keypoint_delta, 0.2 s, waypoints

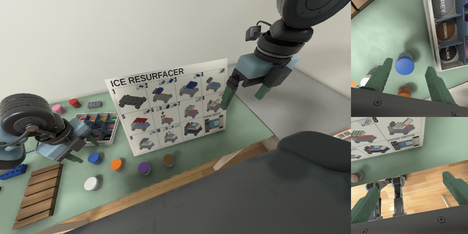R 189 234 236, 0 100 0, 95 0 33, 110. L -312 403 152, -2 100 0, 43 1 90, 58. Base. Camera 477, 0 80 60, 100 0 0

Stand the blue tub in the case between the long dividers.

R500500500 L508502489503499500499500502 B500500500
